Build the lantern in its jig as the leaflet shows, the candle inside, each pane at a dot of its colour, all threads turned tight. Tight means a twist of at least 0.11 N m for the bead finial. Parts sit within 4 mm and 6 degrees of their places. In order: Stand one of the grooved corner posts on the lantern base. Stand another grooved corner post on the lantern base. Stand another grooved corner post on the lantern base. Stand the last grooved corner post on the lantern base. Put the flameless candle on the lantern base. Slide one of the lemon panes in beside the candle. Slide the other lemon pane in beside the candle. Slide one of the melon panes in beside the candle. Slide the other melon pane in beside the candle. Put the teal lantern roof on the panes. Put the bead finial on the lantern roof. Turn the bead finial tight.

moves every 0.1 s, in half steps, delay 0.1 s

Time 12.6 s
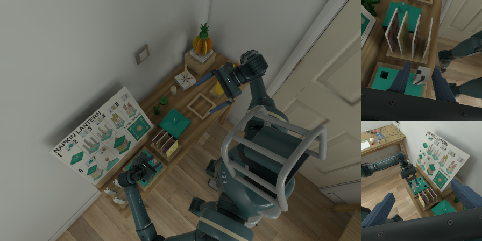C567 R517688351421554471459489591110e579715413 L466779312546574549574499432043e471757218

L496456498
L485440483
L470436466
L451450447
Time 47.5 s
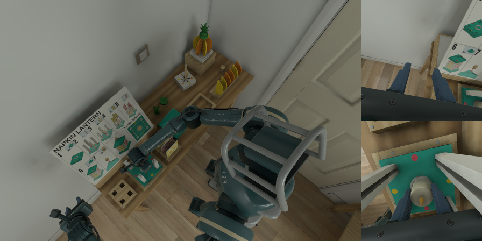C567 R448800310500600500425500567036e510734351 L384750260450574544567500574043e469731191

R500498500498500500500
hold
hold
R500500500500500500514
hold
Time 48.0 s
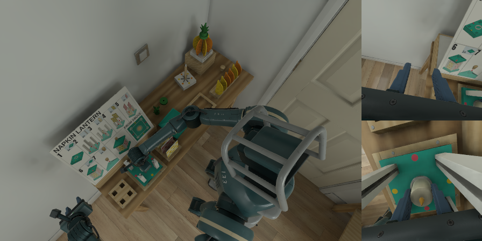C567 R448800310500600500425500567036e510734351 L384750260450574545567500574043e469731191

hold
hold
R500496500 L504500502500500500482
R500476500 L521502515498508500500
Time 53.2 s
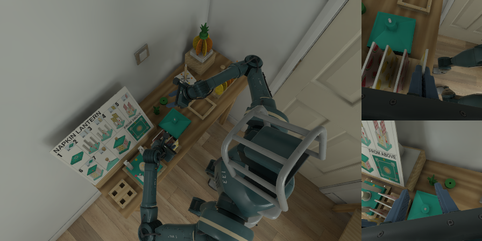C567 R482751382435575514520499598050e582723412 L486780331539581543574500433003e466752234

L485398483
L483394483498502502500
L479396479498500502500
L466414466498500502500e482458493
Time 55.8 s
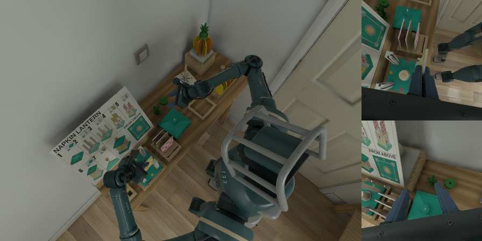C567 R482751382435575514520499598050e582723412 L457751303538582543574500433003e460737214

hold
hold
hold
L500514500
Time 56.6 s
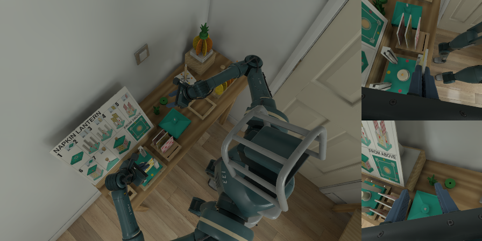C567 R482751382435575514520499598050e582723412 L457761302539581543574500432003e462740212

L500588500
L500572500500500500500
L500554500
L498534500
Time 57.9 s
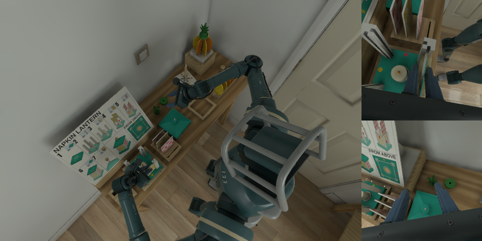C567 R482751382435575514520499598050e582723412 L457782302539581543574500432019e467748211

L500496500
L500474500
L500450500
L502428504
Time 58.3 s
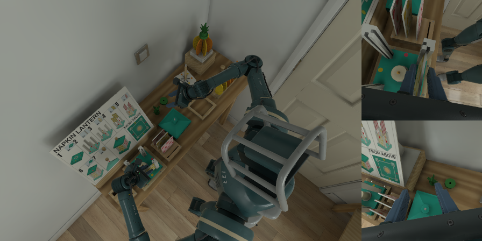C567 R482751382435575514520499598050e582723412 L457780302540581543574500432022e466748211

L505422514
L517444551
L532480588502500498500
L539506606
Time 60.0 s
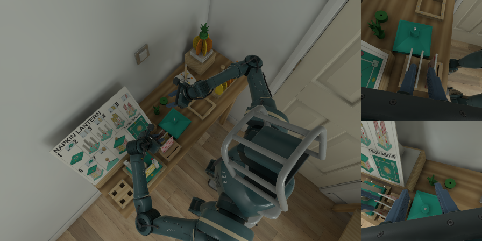C567 R482751382435575514520499598050e582723412 L471776341540580545574500433022e464748244

L513546511
L508544506
L504536504
L502522502
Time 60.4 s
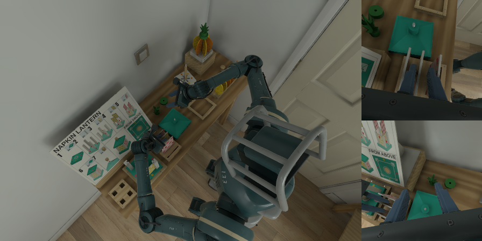C567 R482751382435575514520499598050e582723412 L473785343540580544574500433022e466752245

hold
hold
L500498500500500500478
hold
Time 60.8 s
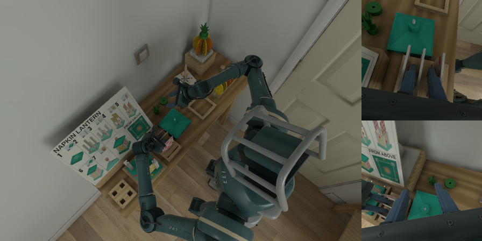C567 R482751382435575514520499598050e582723412 L474788343540580544574500433022e467753245

hold
hold
L500496500
L500478500
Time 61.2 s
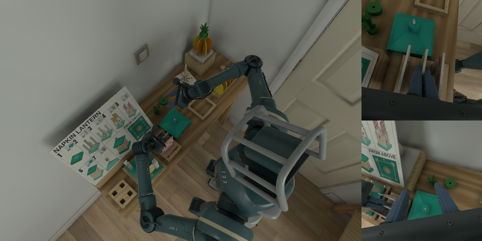C567 R482751382435575514520499598050e582723412 L473788343540580544574500433004e467753245

L498452500e494488504
L494426496
L490410494
L485400489498502502500
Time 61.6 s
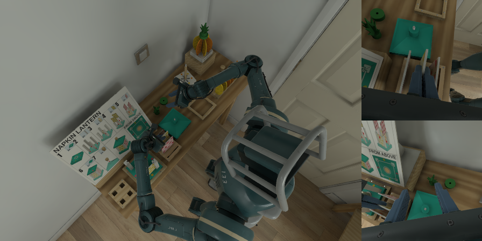C567 R482751382435575514520499598050e582723412 L473779343540580544574500433003e466750246

L481394487
L479392485498500502500
L475394481498500502500
L459408470
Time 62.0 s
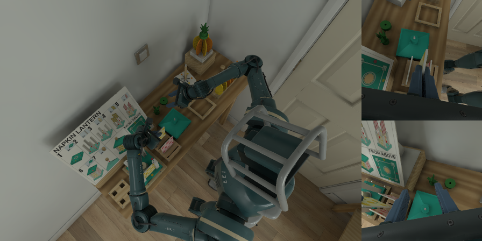C567 R482751382435575514520499598050e582723412 L469757340539581544574500433003e460740247

L440426459498500502500
L422456448498500502500
L413482440498500502500
L411506437498500502500
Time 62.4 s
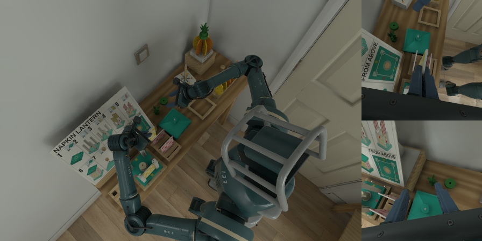C567 R482751382435575514520499598050e582723412 L458741332538582542574500433003e456730244

L417516444
L438528459498500502500
L463534476
L487526489
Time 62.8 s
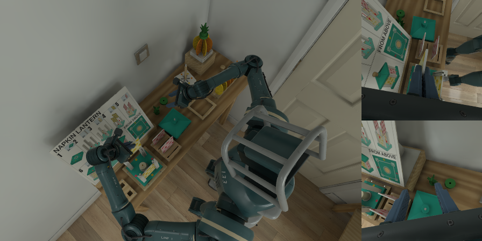C567 R482751382435575514520499598050e582723412 L442744321538583542574500432003e455728237

hold
L500500500
hold
hold
L500506500
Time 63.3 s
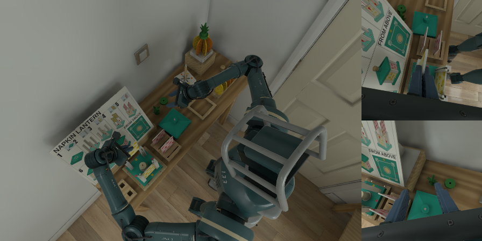C567 R482751382435575514520499598050e582723412 L440747319538583541574500433003e455729236

L502514498
L502512500
L504506502
L500504500502502498500
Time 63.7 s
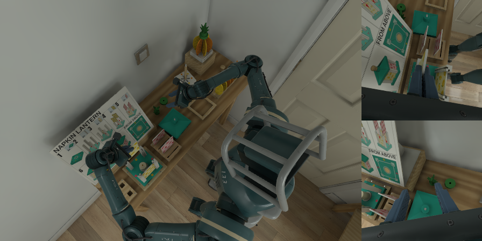C567 R482751382435575514520499598050e582723412 L440749319538583541574500433003e456730236

L498508496504500496500
L494512494506500494500
L494514494
L496510498502500498500
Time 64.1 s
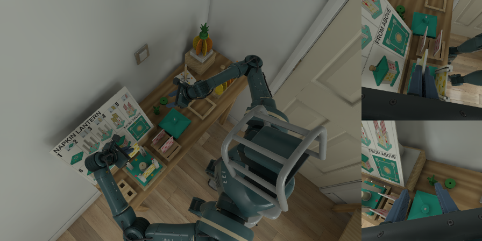C567 R482751381435575514520499598050e582723412 L440751319540581544573500432003e456732235

hold
hold
hold
L500516500
L500534500
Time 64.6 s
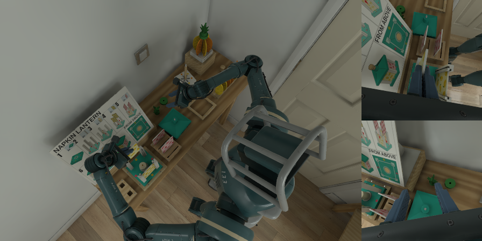C567 R482751382435575514520499598050e582723412 L439752319540580544574500432003e456733234

L500562498500500498500
L500580498
L500590500e516542497
L500588500e518542499
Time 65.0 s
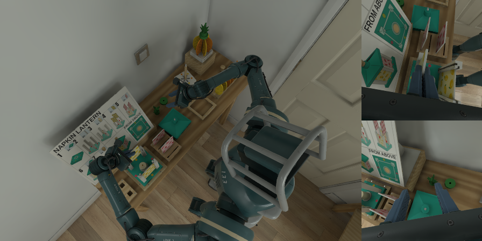C567 R482751382435575514520499598050e582723412 L439766318541580544573500432003e458738233

L502572500
L500556500
L500534500
L500520500
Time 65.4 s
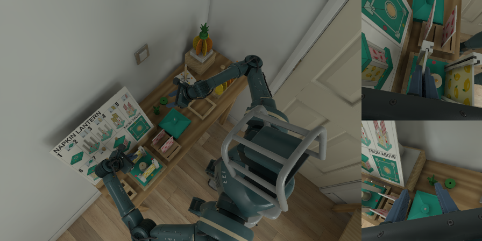C567 R482751382435575514520499598050e582723412 L439780318541580544573500432003e461745233

L500508500
hold
hold
L500500500500500500519
hold
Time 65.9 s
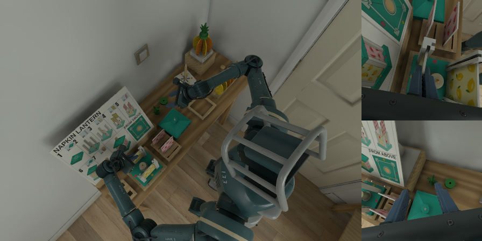C567 R482751382435575514520499598050e582723412 L440782318541580544573500432003e461746233

hold
hold
L500496500
L500474500
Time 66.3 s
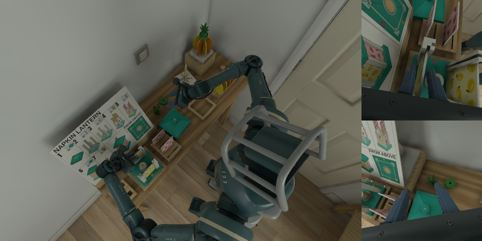C567 R482751382435575514520499598050e582723412 L440782318541580544573500432022e461746233

L500448500
L504426500
L518422505
L551446521
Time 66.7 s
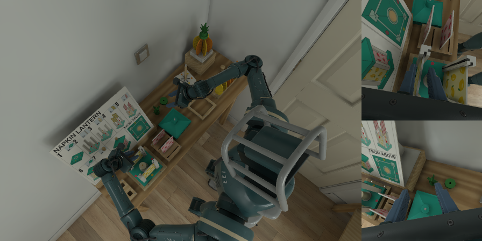C567 R482751382435575514520499598050e582723412 L440773318541580544573500432022e460742233

L586480536
L606506543
L606516543500500500500
L600528541
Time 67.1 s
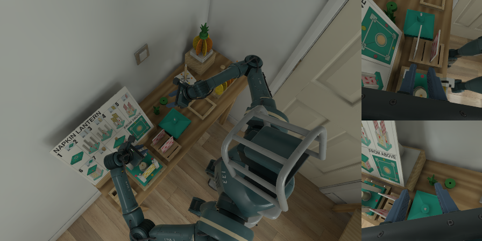C567 R482751382435575514520499598050e582723412 L455766325540580544574500432022e460743233

L590536537
L573536530
L551528521
L525514511
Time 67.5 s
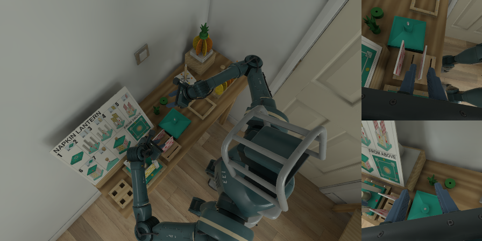C567 R482751382435575514520499598050e582723412 L473773332540580544574500432022e464749236

L510506504
hold
hold
L508514506
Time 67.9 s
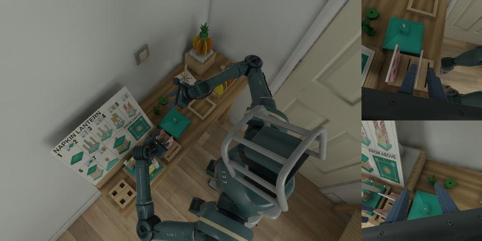C567 R482751382435575514520499598050e582723412 L477775334540580544573500432022e465751237

L513530513
L515544515
L511546513
L508544508500498500500
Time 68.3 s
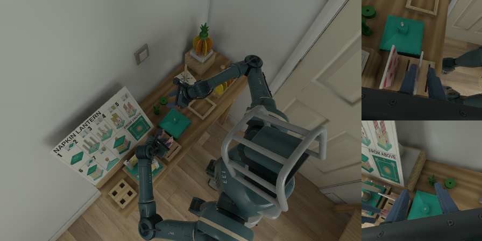C567 R482751382435575514520499598050e582723412 L479782336540580544573500432022e466753239

L504534504
L502520502
L500508500
hold
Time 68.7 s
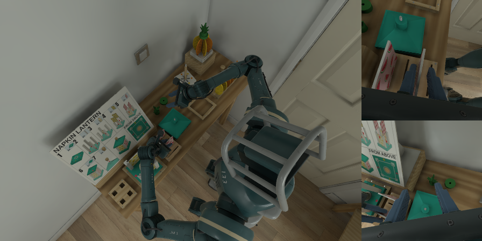C567 R482751382435575514520499598050e582723412 L480788337540580544574500433022e468756239

L500500500500500500478
L500500500
hold
hold
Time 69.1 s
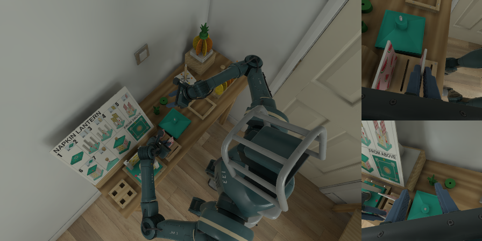C567 R482751382435575514520499598050e582723412 L480788337540580544574500433004e468756239

L500496500
L500476500
L498454500500498500500e492488506
L494440498498488500500e490486500
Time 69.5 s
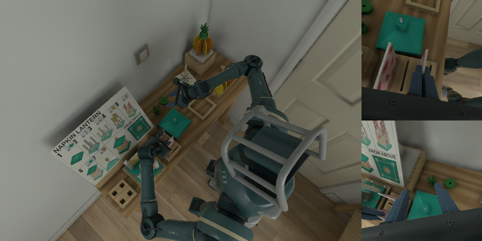C567 R482751382435575514520499598050e582723412 L480785337540580544574500433003e468755239

L492440496498478500500
L486444493500468500500
L484450493500464500500
L484452495498462500500
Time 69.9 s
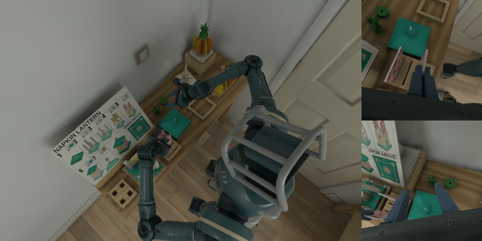C567 R482751382435575514520499598050e582723412 L478773336531581550585500447003e465752237

L482454495498460500500
L482454493498460500500
L484454491498462500500
L484454491498462500500
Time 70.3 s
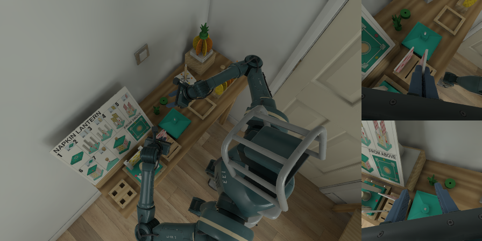C567 R482751382435575514520499598050e582723412 L474763335516581556596500473003e464749235

L482454493500462500500
L482454491498460498500
L482454491498460498500
L482454491498462500500
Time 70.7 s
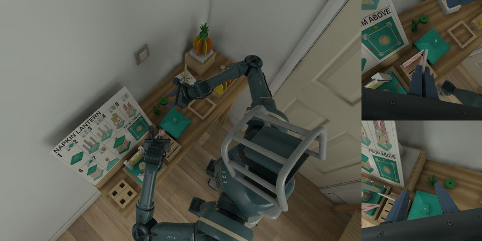C567 R482751382435575514520499598050e582723412 L471753333500582557600499501003e461745236

L482454491498462500500
L483458489498462500500
L481462487498460500500
L473474481498460500500
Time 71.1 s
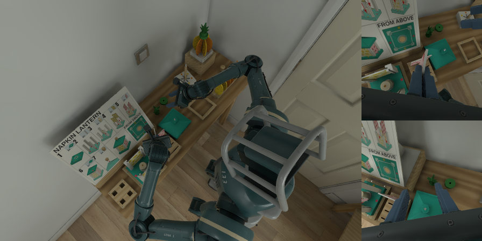C567 R482751382435575514520499598050e582723412 L467744331484582554596500529003e459740239

L463490474498462500500e498496500
L457502470498462500500
L458510468498460500500e495492482
L459512470498462500500e489476473
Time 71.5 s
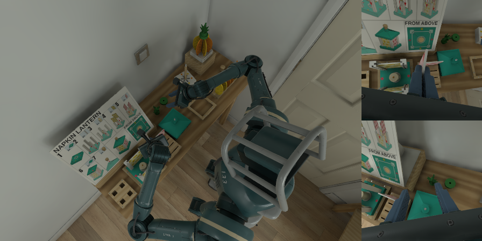C567 R482751382435575514520499598050e582723412 L460742326469583547584500554003e459739240

L463514470498464500500e488472469
L471520477500472500500e493478478
L483526485500482500500e497492482
L492518494
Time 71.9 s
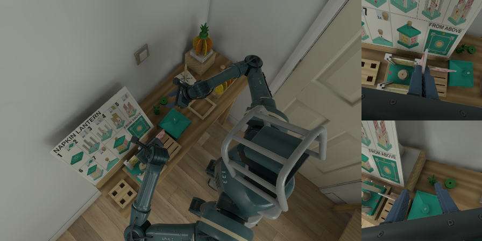C567 R482751382435575514520499598050e582723412 L452746320459583538569501573003e457734234

L498506498500498500500
L500500500
hold
L500502500
L502508500498500502500
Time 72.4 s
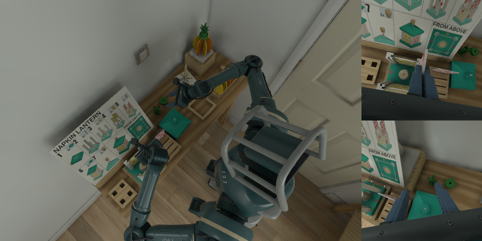C567 R482751382435575514520499598050e582723412 L452747320458583537567501574003e457734233

L502512502
L500510504498500502500
L496506504
L500506500502500502500
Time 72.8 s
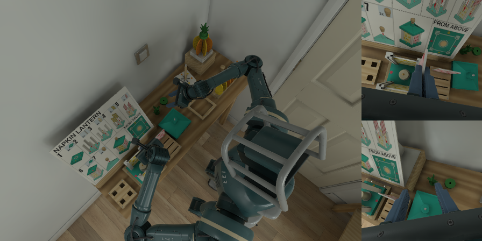C567 R482751382435575514520499598050e582723412 L452749320457583536567503574003e457735233

L504508496506500504500
L506512494506500506500
L506514494504500504500
hold
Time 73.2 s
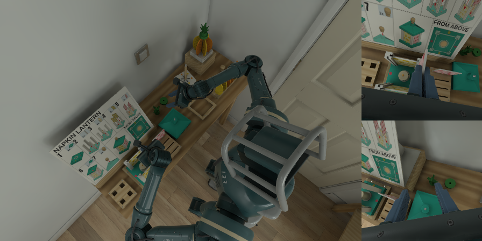C567 R482751381435575514520499598050e582723412 L453751319455580539567503574003e457736232

hold
hold
L498516500500498500500
L498536500
L500562500
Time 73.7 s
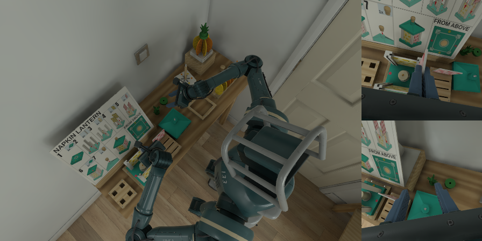C567 R482751382435575514520499598050e582723412 L453753319454580539567503574003e458737231

L500578500502500500500
L500590500
L498588500
L500572498
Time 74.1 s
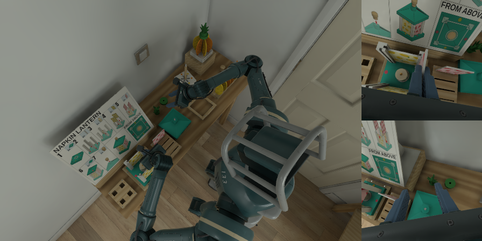C567 R482751382435575514520499598050e582723412 L452768319454580539567502574003e461744227

L500554498
L500534500
L500520500
L500510500
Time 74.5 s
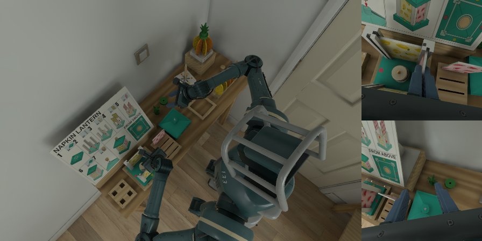C567 R482751382435575514520499598050e582723412 L452781319454580539567502574003e464749224

hold
hold
L500502500500500500519
hold
